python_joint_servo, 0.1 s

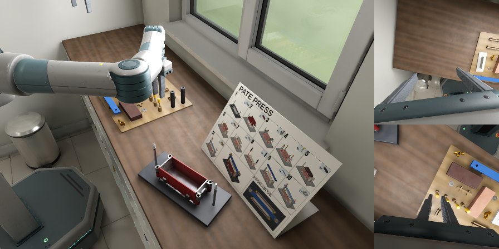R joints 95 63 -98 105 -89 86 40, 566 -412 108, -1 -1 -100, -2 100 0, 28. L joints 109 37 -95 81 104 -99 45, 676 257 292, 0 0 -100, 0 -100 0, 128. Torso joints 661. Base. Camera -72 -1119 795, 56 48 -68, 65 -76 0
right.servo_j([1.664, 1.105, -1.717, 1.835, -1.547, 1.508, 0.705])
right.gripper.move(0.028)
left.servo_j([1.909, 0.640, -1.661, 1.418, 1.820, -1.721, 0.785])
left.gripper.move(0.128)
torso.move(0.661)
base.move(0.000, 0.000, 0.000)

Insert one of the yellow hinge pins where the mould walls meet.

right.servo_j([1.658, 1.106, -1.718, 1.836, -1.553, 1.499, 0.705])
left.servo_j([1.909, 0.640, -1.661, 1.417, 1.820, -1.721, 0.785])
